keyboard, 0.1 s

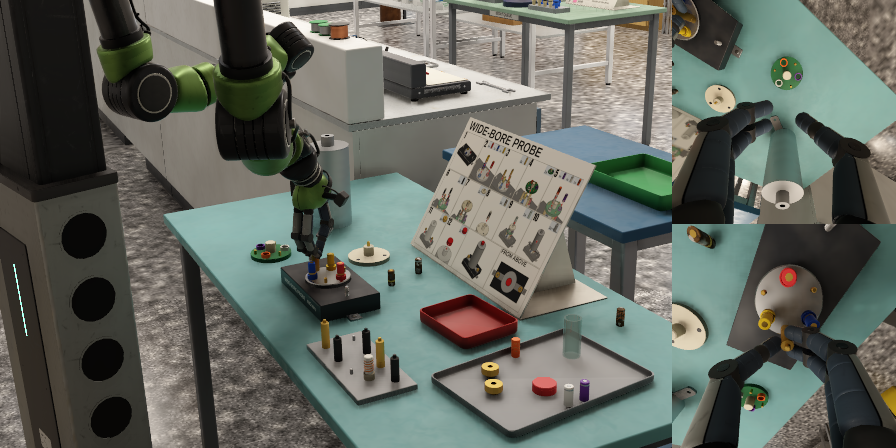R -72 662 1674, 1 100 0, -56 0 -83, 2, tips 0 -10 144, 12 9 146, -12 9 146. L -162 523 1877, 0 100 0, -80 0 60, 25, tips 0 22 146, 12 -20 147, -12 -20 147. Base. Camera 1511, -2 34 94, 100 5 0

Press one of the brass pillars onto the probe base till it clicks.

R> x2
